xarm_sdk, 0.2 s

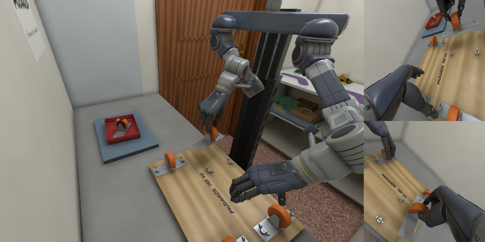R 497 66 174, 0 0 -100, 100 -10 0, 6, tips 15 32 124, 15 61 126, 7 45 63, -10 42 56, -22 41 51. L 616 308 140, 0 0 -100, -48 88 0, 96, tips 15 12 123, 21 -106 124, 4 -107 125, -13 -107 122, -28 -104 102. Base. Camera 956 352 539, -61 -58 -54, -70 71 3
right.set_servo_cartesian([496.6, 65.7, 173.9, -179.9, -0.1, 84.4])
right.set_gripper_position(49)
right.move_thumb(15.2, 32.5, 124.1)
right.move_index(15.3, 61.4, 125.5)
right.move_middle(6.8, 44.7, 63.0)
right.move_ring(-10.4, 42.2, 56.2)
right.move_little(-21.7, 41.3, 51.2)
left.set_servo_cartesian([616.0, 307.9, 140.2, 179.9, 0.1, -151.1])
left.set_gripper_position(850)
left.move_thumb(15.2, 12.0, 123.1)
left.move_index(21.1, -105.7, 124.2)
left.move_middle(3.9, -106.7, 125.3)
left.move_ring(-12.5, -106.9, 121.5)
left.move_little(-28.2, -104.4, 102.2)
base.move(0.0, 0.0, 0.0)

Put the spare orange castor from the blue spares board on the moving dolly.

right.set_servo_cartesian([497.3, 65.3, 174.3, -179.9, -0.1, 84.4])
right.set_gripper_position(0)
right.move_thumb(20.2, 70.8, 103.5)
right.move_index(24.2, 21.8, 102.6)
right.move_middle(6.8, 44.2, 63.2)
right.move_ring(-10.1, 42.1, 56.2)
right.move_little(-21.1, 40.7, 51.2)
left.set_servo_cartesian([616.6, 307.7, 139.7, 179.9, 0.1, -151.1])
left.move_thumb(15.2, 11.5, 123.4)
left.move_middle(3.5, -106.6, 125.0)
base.move(-6.0, 4.7, -1.4)
